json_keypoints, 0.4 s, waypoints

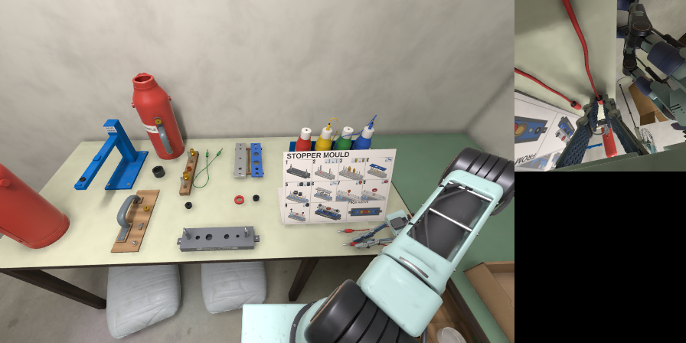R 347 -248 25, -5 75 -66, -100 -6 1, 12. Base. Head 0 47. Camera 0 135 782, 68 0 -73, 0 -100 0
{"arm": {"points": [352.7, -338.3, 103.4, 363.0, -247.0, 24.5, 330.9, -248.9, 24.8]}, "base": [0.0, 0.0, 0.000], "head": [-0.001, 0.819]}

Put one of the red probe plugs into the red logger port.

{"arm": {"points": [357.5, -328.2, 275.1, 366.9, -251.7, 182.6, 346.9, -251.6, 182.8]}, "base": [0.0, -0.1, 0.000]}
